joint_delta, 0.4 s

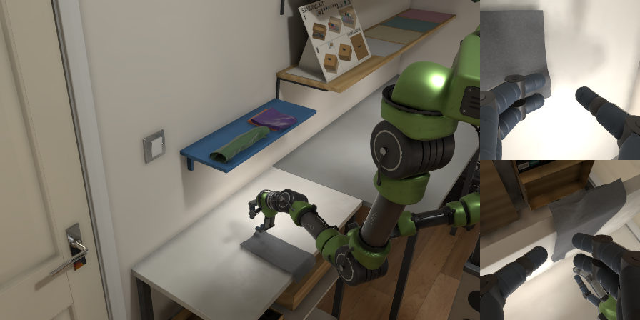R joints -41 -30 106 -45 -59 -14, 380 -75 37, 70 44 -56, -19 88 44, 25, tips 0 -21 145, 12 20 146, -12 20 146. L joints -26 6 83 -32 -27 -143, 619 3 78, 44 -9 -89, 88 -16 45, 30, tips 0 24 145, 12 -23 147, -12 -23 146. Torso joints 715. Camera -189 1071 1093, 55 -67 -50, -76 -64 1

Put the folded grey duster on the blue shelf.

R487500500475486485504t500497500i500503500m500503500 L498475528482502521505t500503500i500496500m500496500
